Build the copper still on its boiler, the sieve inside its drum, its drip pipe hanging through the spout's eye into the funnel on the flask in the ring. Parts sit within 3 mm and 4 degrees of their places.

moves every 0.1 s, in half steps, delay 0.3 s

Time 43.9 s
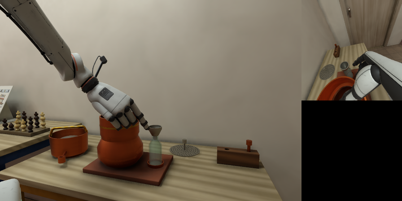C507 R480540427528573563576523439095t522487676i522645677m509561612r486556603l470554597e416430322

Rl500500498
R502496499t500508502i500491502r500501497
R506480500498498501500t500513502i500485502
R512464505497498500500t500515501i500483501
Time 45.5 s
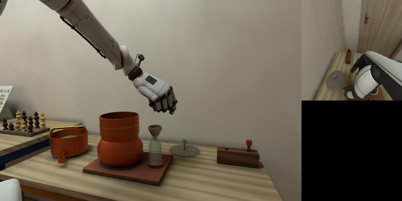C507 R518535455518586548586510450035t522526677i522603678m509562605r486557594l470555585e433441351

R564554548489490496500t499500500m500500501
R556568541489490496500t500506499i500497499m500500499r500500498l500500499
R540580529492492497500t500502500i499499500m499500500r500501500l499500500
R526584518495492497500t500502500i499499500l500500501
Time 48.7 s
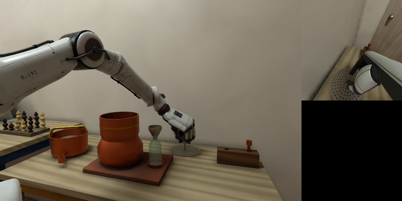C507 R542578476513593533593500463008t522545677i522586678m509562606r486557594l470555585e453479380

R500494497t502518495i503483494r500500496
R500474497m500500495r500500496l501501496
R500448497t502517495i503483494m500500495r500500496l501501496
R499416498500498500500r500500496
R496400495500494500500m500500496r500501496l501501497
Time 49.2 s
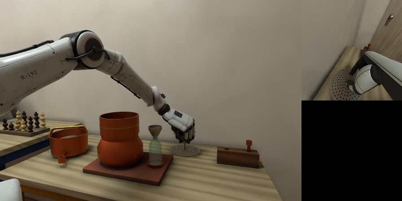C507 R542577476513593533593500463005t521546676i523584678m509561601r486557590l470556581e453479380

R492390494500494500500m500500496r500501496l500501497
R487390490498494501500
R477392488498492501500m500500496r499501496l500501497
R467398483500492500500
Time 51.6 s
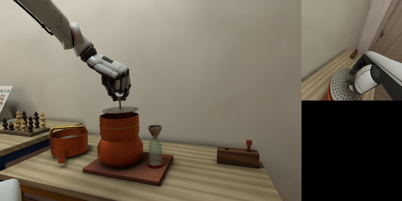C507 R466519442504593536599500490006t521546676i523584678m509564589r486561580l469559572e415430320

R500500497
R500508500498500501500
R500518503498500504500
R501522502
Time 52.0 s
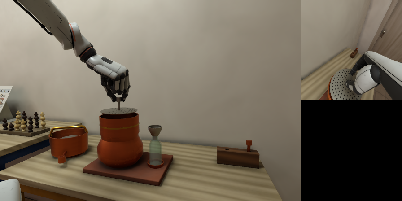C507 R466519441504593536599500490006t522546676i523584678m509564589r486561580l469559572e415430320

R502520499
R500526497
R500536497
R500544497
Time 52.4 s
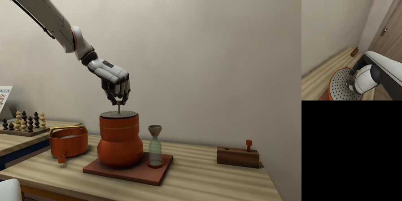C507 R466524442502594535599502490006t522546676i523584678m509564589r486561580l469559572e415430323

R500546497
R500546497
R500544497
R500534497
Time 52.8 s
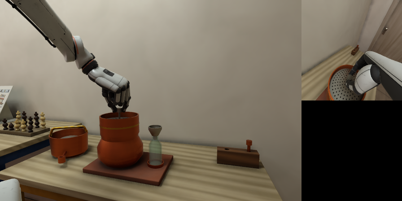C507 R466532442502594535599502490006t522546676i523584678m509564589r486561580l469559572e416430325

R500520497
R500506497
R500502497
hold
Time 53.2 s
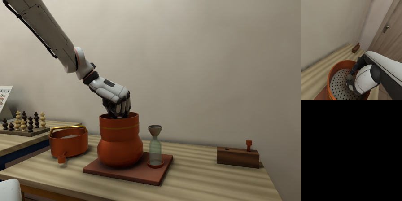C507 R466541442502594535599502490006t522546676i523584678m509564589r486561580l469559572e416431330

hold
R500498497
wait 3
Rt502511497i501489497
Rt500503499i500497499
Rt500499500i500501500
Rt500499500i500501500
Rt500498500i500502500
Rt500498500i500502500
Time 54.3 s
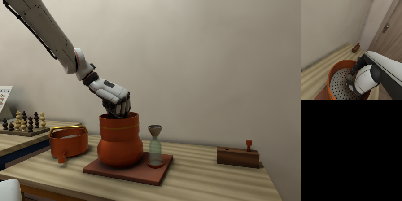C507 R466541442502594535599502490009t521545677i523585678m509564589r486561580l469559572e416431330

Rt500493500i499508500m500500503r500499502l500499502
Rt500493500i499510500m500496506r500498506l500499504
Rt500495500m500500507r500498505l500498506
Rm500497508r500498509l502496506
Rm499500510l501497505
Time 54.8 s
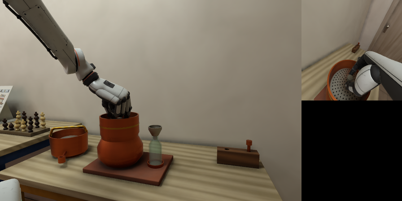C507 R466541442502594535599502490016t521540677i522591678m510564591r486560581l469559573e416431330

Rr500499507l501499505
R502494499r500500503l500501504
R500482497m500501502r500500502l501500502
R500468497l501500501
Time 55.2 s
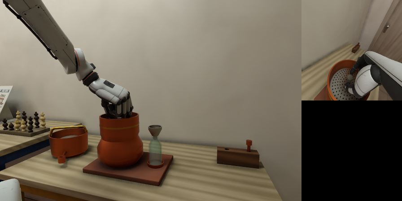C507 R466541442502594535599502490021t521536677i522597678m509561603r486557591l470555582e416431330

R500454497
R500450497l500500501
R500456497500498497500
R500464500
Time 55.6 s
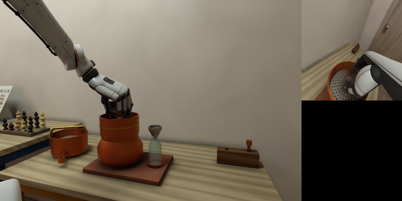C507 R466535442502594535599502490022t521536677i522597678m509562605r486557593l470555584e416431327

R500480500500498500500
hold
hold
hold
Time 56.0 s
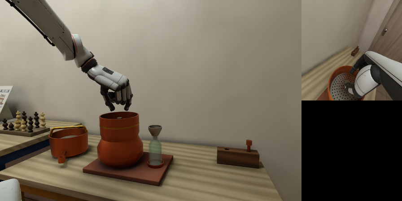C507 R466528442503594535600500491022t521536677i522597678m509562605r486557593l470555585e415430324

Rt500492502i500510502m499501508
Rt500475503i501526503m498506534
Rt500459501i505540501m498539563
Rt500459497i507538497m499571560
Rt500472495i509524495m502571534
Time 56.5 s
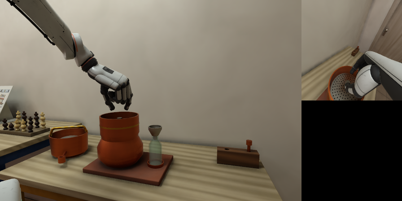C507 R466528442502594535600501491025t521535677i522599679m509561607r486557593l470555585e415430324

Ri507510497
Rm502523500
hold
Ri501506498
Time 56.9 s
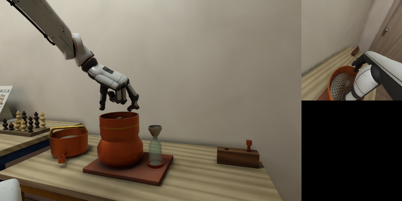C507 R466528442502594535600501491131t521487676i531644678m508633678r486557593l470555585e415430324

Rm500502500
Rt500503501i501503499m500499500
R496494498502496499500t500512502i500496500m500493500
R486488502502492496500t500517502i500490500m500487501
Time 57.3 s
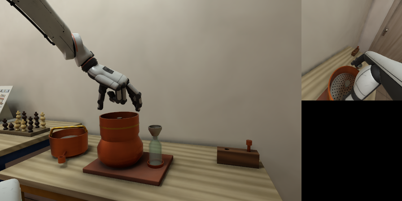C507 R466528442502594535600501491136t521484675i533643679m509649678r486557593l470555585e415430324

R471488506503484492500t500514501m500487501
R456498514505478488500t500510500m500488500
R446508517507472486500t500510500i500495499m500489500
R445510518507468486500t500510500i500490500m500489500
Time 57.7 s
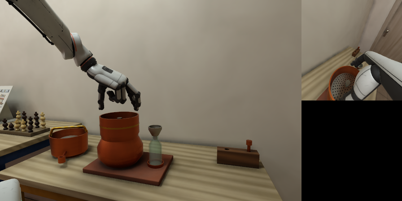C507 R464527443503593536600498495118t521498677i533635680m509639678r486557593l470555585e415430322

R448510516508468485500t500510500i500490500m500488500
R452512515508468485500t500509500i500490500m500488500
R454512513508468485500t500508500i500490500m500488500
R454512513508466485500t500508500i500489500m500488500
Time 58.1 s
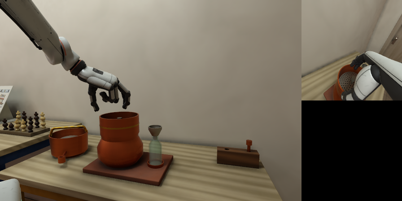C507 R453528447505591540598487517094t521511677i533627678m509625678r486557593l470555585e413430319

R456512514508466485500t500508500i500489500m500487500
R458512512508468485500t500509500i500488500m500487500
R459512511507468486500t500509500i500488500m500494500
R462512511507468486500t500510500i500489500m500495500
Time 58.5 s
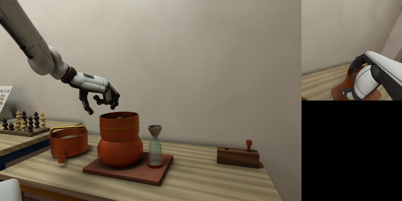C507 R443531451505589546589474539069t521521677i533614678m509609678r486557593l470555585e413429317

R465512511507470486500t500504500
R465510511508470488500t500505500
R465510509508470488500t500503499i500497499m500498499l500500499
R465510509508470488500i500499500m500500499l501500500
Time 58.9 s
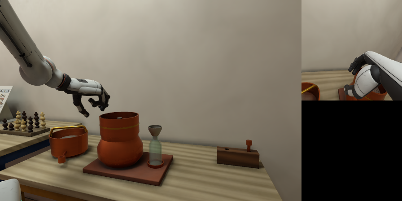C507 R435534454504586550575464555048t521531677i533601678m509599678r486557593l470555585e413429318

R462512511507470486500t500501500
R462512514507468486500m500501500
R461514513508466485500
R461514513508466485500
